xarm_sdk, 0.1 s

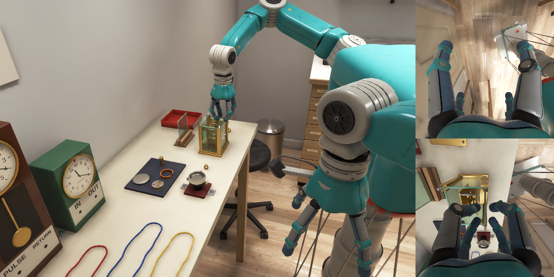R 440 -273 141, 1 1 -100, -43 90 0, 25, tips 0 -19 123, 20 0 123, 0 19 123, -20 0 123. L 299 341 234, 0 0 -100, 40 -91 0, 126, tips 0 73 123, 73 0 123, 0 -73 123, -73 0 123. Base. Camera 473 663 604, 2 -86 -51, -100 -1 -3
right.set_servo_cartesian([440.1, -272.7, 141.3, 179.9, 0.5, -154.5])
right.set_gripper_position(171)
right.move_thumb(0.0, -19.3, 123.0)
right.move_index(19.8, 0.0, 122.8)
right.move_middle(0.0, 19.4, 123.2)
right.move_ring(-19.6, 0.0, 122.8)
left.set_servo_cartesian([299.1, 340.5, 234.1, -180.0, 0.2, 23.8])
left.set_gripper_position(850)
left.move_thumb(0.0, 72.7, 123.1)
left.move_index(72.8, 0.0, 123.1)
left.move_middle(0.0, -72.8, 123.1)
left.move_ring(-72.8, 0.0, 123.1)
base.move(0.0, 0.0, 0.0)

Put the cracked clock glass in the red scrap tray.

right.set_servo_cartesian([439.7, -272.0, 121.8, 179.9, 0.4, -154.5])
right.set_gripper_position(126)
right.move_thumb(0.0, -16.8, 122.5)
right.move_index(16.4, 0.0, 121.8)
right.move_middle(0.0, 15.9, 122.2)
right.move_ring(-16.1, 0.0, 121.8)
left.set_servo_cartesian([299.1, 340.7, 234.2, -180.0, 0.2, 23.8])
